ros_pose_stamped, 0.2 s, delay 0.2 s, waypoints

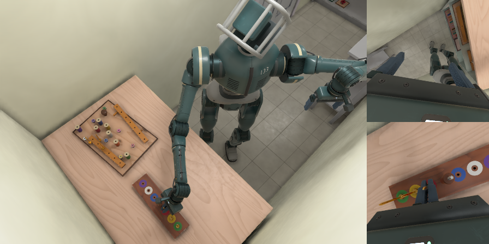R 625 -405 77, 25 -43 -87, -87 -49 0, 4. L 289 279 455, 0 0 -100, 0 -100 0, 110. Base. Camera 828 -302 1421, -45 0 -89, 3 100 -1
right_pose: {position: {x: 0.6248, y: -0.4051, z: 0.0770}, orientation: {x: 0.834, y: -0.487, z: 0.224, w: 0.130}}
right_gripper: {position: 0.0039}
left_pose: {position: {x: 0.2889, y: 0.2794, z: 0.4546}, orientation: {x: -1.000, y: -0.001, z: 0.000, w: 0.001}}
left_gripper: {position: 0.1100}
base: {forward: 0.0000, left: 0.0000, turn_left: 0.000}

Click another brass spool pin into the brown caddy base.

right_pose: {position: {x: 0.6248, y: -0.4051, z: 0.0650}, orientation: {x: 0.837, y: -0.483, z: 0.225, w: 0.128}}
right_gripper: {position: 0.0002}
left_pose: {position: {x: 0.2882, y: 0.2794, z: 0.4538}, orientation: {x: -1.000, y: -0.001, z: 0.000, w: 0.000}}
base: {forward: -0.0003, left: -0.0002, turn_left: 0.000}
